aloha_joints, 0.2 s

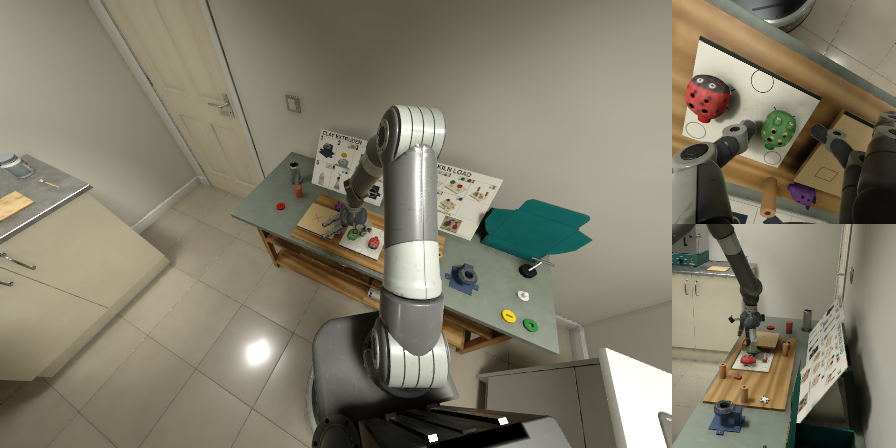R joints 10 45 9 108 -21 32 -79, 580 -22 71, 1 1 -100, 21 98 1, 74, tips 0 -50 175, 30 122 160, 0 47 178, -30 124 158. Torso joints 846. Base. Camera 14 144 907, 60 -10 -80, -17 -99 0
[0.180, 0.789, 0.159, 1.877, -0.361, 0.559, -1.378, 0.48, 0.000, -0.050, 0.175, 0.030, 0.122, 0.160, 0.000, 0.047, 0.178, -0.030, 0.124, 0.158, 0.846, 0.000, 0.000, 0.000]

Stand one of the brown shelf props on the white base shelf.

[0.228, 0.720, 0.170, 1.944, -0.289, 0.536, -1.316, 0.48, 0.000, -0.050, 0.175, 0.030, 0.126, 0.156, 0.000, 0.048, 0.178, -0.030, 0.125, 0.157, 0.846, 0.000, 0.000, 0.000]
